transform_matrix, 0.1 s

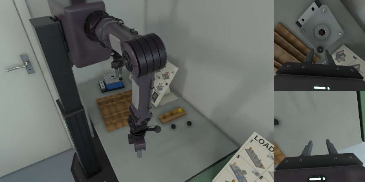R 66 -425 835, 0 0 -100, -41 -91 0, 48. L 305 173 874, 0 0 -100, 86 50 0, 37. Base. Camera -214 -849 1590, 44 66 -61, 83 -56 -2
right matrix: 0.913 -0.408 0.001 0.066 -0.408 -0.913 0.000 -0.425 0.001 -0.001 -1.000 0.835; gripper: 0.048
left matrix: -0.503 0.864 -0.001 0.305 0.864 0.503 -0.005 0.173 -0.003 -0.003 -1.000 0.874; gripper: 0.037
base: 0.000 0.000 0.000

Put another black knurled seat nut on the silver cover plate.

right matrix: 0.913 -0.408 0.002 0.066 -0.408 -0.913 0.000 -0.425 0.001 -0.001 -1.000 0.835
left matrix: -0.465 0.885 -0.002 0.288 0.885 0.465 -0.004 0.179 -0.002 -0.004 -1.000 0.882
